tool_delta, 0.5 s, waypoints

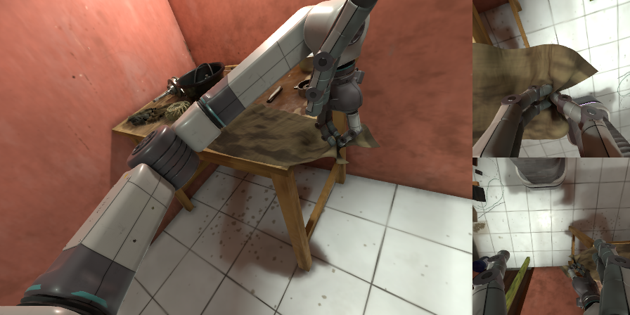R 114 123 179, 0 100 0, -82 0 57, 126, tips 0 -75 146, 12 74 147, -12 74 147. L 136 346 404, 0 100 0, 58 -1 -81, 0, tips 0 6 145, 12 -6 146, -12 -6 146. Camera 375, -20 61 76, 95 31 0

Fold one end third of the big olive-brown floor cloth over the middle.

R500500500500500500500 L535553501500501482500t500473484i500520490m500521489
